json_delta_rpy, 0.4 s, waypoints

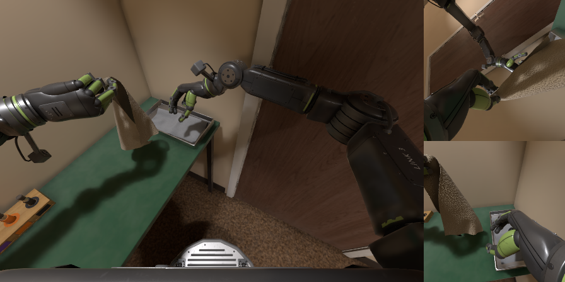R 511 115 168, -37 49 -79, 79 61 1, 32, tips 15 23 124, 23 70 125, 6 70 125, -10 40 66, -21 39 60. L 445 245 318, 97 -23 -8, 23 97 0, 0, tips 15 -41 124, 25 -50 126, 6 -51 125, -10 -43 56, -22 -42 51. Base. Head 0 52. Camera 97 2 553, 62 0 -79, 0 -100 0

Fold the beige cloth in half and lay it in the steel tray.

{"right": {"position": {"x": -4.6, "y": -2.2, "z": -2.0}, "rotation": {"roll": 2.2, "pitch": 1.3, "yaw": -2.0}, "thumb": {"thumb_x": 0.2, "thumb_y": 0.1, "thumb_z": 0.0}, "index": {"index_x": 0.2, "index_y": 0.1, "index_z": -0.1}, "middle": {"middle_x": 0.0, "middle_y": 0.1, "middle_z": 0.0}, "ring": {"ring_x": -0.1, "ring_y": 0.0, "ring_z": 0.0}, "little": {"little_x": 0.2, "little_y": -0.2, "little_z": -0.4}}, "left": {"position": {"x": -4.7, "y": -0.6, "z": 0.1}, "rotation": {"roll": 1.5, "pitch": 6.6, "yaw": 0.1}, "thumb": {"thumb_x": 1.5, "thumb_y": -11.2, "thumb_z": -4.7}, "index": {"index_x": -2.6, "index_y": 7.1, "index_z": -2.7}, "middle": {"middle_x": -1.0, "middle_y": 5.6, "middle_z": -3.0}, "ring": {"ring_x": -0.1, "ring_y": -0.1, "ring_z": -0.1}, "little": {"little_x": 0.4, "little_y": 0.0, "little_z": 0.0}}, "head": {"pan": -0.1, "tilt": -0.1}}
